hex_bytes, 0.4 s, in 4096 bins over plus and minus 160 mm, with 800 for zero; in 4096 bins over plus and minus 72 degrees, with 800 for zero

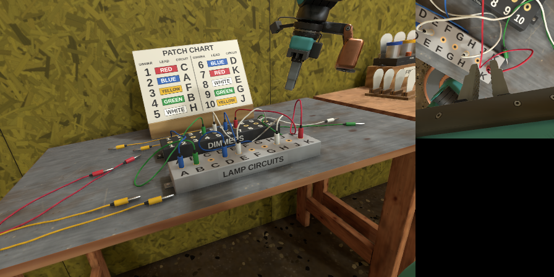R 216 114 632, -24 96 12, 47 0 88, 18. Camera 312, -4 36 93, 99 11 0

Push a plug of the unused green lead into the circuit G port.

6279C2B678157457ACD58
